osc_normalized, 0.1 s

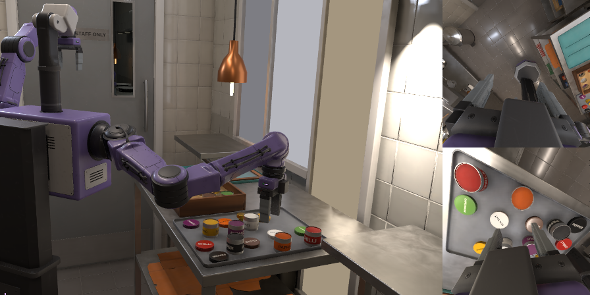R 180 -691 92, 0 1 -100, -98 20 0, 64. L 499 309 472, 0 0 -100, 0 -100 0, 94. Base. Camera -972 -954 561, 91 34 -22, 36 -93 4

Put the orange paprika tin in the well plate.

[-0.042, -0.067, -0.017, 0.000, 0.000, 0.000, -0.36, 0.000, 0.000, 0.000, 0.000, 0.000, 0.000, -1.00, 0.000, 0.000, 0.000]
